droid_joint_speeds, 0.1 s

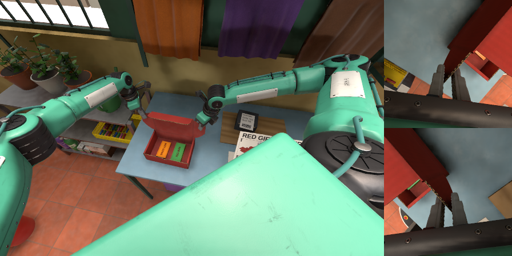R joints 73 68 -100 120 69 -59 41, 476 -301 188, 14 16 -98, 28 -95 -12, 13. L joints 80 -3 -103 44 105 -73 -59, 687 -81 191, -15 -17 -97, -97 23 11, 13. Torso joints 809. Base. Head -30 54. Camera 119 -39 790, 51 -29 -81, -50 -87 0

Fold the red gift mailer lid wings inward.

[-0.29, 0.13, 0.16, 0.21, -0.32, 0.34, 1.55, 0.89, -0.03, 0.24, 0.05, 0.30, 0.23, 0.03, 1.34, 0.91, 0.005, 0.000, 0.000, 0.00, 0.00, 0.00]
